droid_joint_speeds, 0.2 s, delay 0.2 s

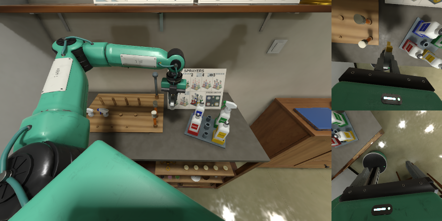R joints -9 130 25 112 131 -87 32, 452 -367 1293, 0 0 -100, 0 -100 0, 110. L joints 108 49 -103 113 -79 87 -95, 525 221 1105, 0 1 -100, 37 -93 -1, 16. Torso joints 694. Base. Head 29 46. Camera 125 39 1487, 61 34 -72, 49 -87 0

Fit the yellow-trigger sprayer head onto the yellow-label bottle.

[0.00, -0.01, -0.01, 0.02, -0.01, 0.02, 0.01, 0.00, -0.08, -0.60, 0.11, -0.35, 0.04, 0.02, -0.79, 0.99, 0.011, 0.000, 0.000, 0.00, 0.00, 0.00]
